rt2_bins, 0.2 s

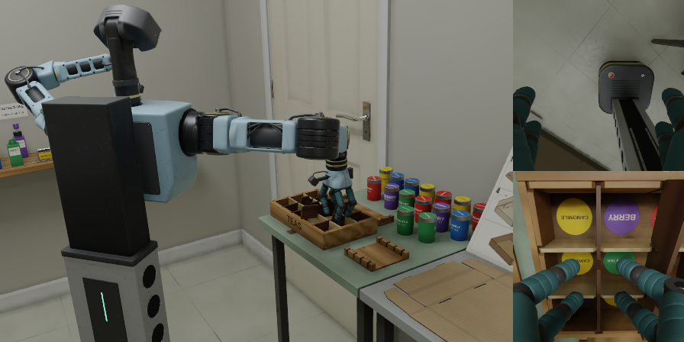R 310 -474 69, 1 0 -100, 65 76 1, 32, tips 18 -25 131, 19 24 131, -19 24 131, -19 -23 131. L 346 222 293, 0 0 -100, 0 -100 0, 112, tips 19 66 131, 19 -66 131, -19 -66 131, -19 66 131. Base. Camera -1005 -790 649, 87 37 -31, 37 -93 -7

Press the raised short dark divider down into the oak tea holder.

0 129 124 139 128 128 154 154 128 127 128 128 129 128 128 128 128 128 128 128 128 128 128 128 128 128 0 128 128 128 128 128 128 128 128 128 128 128 128 128 128 128
